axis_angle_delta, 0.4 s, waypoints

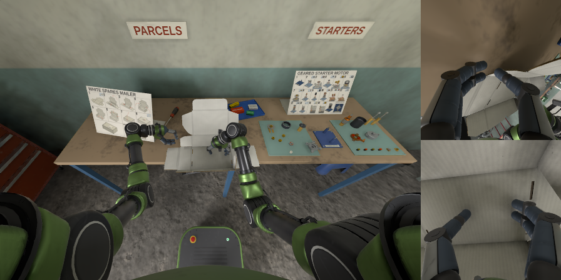R 556 -46 878, 10 1 -99, 3 -100 -1, 72, tips 0 -45 146, 12 44 147, -12 44 147. L 642 224 892, 14 -56 -82, 37 -74 57, 13, tips 0 15 146, 12 -15 147, -12 -16 147. Base. Head 0 53. Camera 109 1 1589, 60 0 -80, 0 -100 0

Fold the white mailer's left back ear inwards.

right position: 0.0 0.1 -1.9; rotation: -0.74 0.00 0.68 0.7; gripper: 7.2; thumb: 0.0 0.0 0.0; index: 0.0 0.0 0.0; middle: 0.0 0.0 0.0
left position: 3.7 -1.1 -1.6; rotation: -0.86 0.04 0.51 7.0; gripper: 0.0; thumb: 0.0 -0.8 0.0; index: 0.0 0.8 0.0; middle: 0.0 0.9 0.0
base: 0.0 0.0 0.0
